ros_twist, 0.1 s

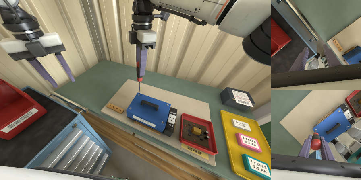R 508 38 265, 0 0 -100, -91 -42 0, 29. L 400 350 256, 0 0 -100, 68 -74 0, 53. Base. Head 8 45. Camera 151 11 497, 70 10 -71, 14 -99 0

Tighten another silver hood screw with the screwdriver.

right_twist: {linear: {x: 0.000, y: 0.000, z: 0.000}, angular: {x: 0.01, y: 0.00, z: 2.21}}
right_gripper: {position: 0.000}
left_twist: {linear: {x: 0.000, y: 0.000, z: 0.000}, angular: {x: 0.00, y: 0.00, z: 0.00}}
left_gripper: {position: 0.054}
cmd_vel: {linear: {x: 0.000, y: 0.000}, angular: {z: 0.00}}
head: {pan: 0.00, tilt: 0.00}
